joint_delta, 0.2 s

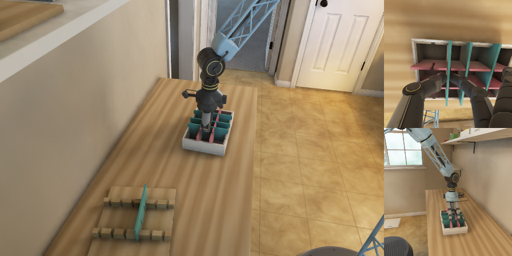R joints 57 74 34 91 111 -38 -61, 638 -392 76, -1 -6 -100, -22 -97 7, 2, tips 0 -14 175, 30 121 160, 0 12 178, -30 126 155. Torso joints 805. Base. Camera 689 547 757, 1 -80 -60, -100 -3 2

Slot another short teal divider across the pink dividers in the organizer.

R500501500499500500500501t500499500i500496503m500500500r500500500 B500500500
